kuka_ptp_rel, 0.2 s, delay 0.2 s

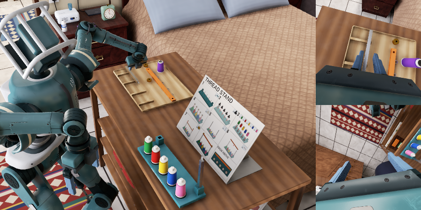R joints -21 137 34 99 -46 87 -149, 415 -290 368, 0 0 -100, 0 100 0, 110. L joints 80 125 -108 95 60 -79 -60, 12 729 86, -45 37 -81, 63 77 0, 28. Torso joints 368. Base. Camera 953 -899 1220, -35 72 -60, 90 43 0

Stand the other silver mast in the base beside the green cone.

R: PTP_REL {A1 0.00, A2 -0.07, A3 -0.04, A4 0.08, A5 -0.05, A6 -0.07, A7 0.01}
L: PTP_REL {A1 1.57, A2 -1.97, A3 -5.11, A4 -2.20, A5 -0.65, A6 3.29, A7 1.97}
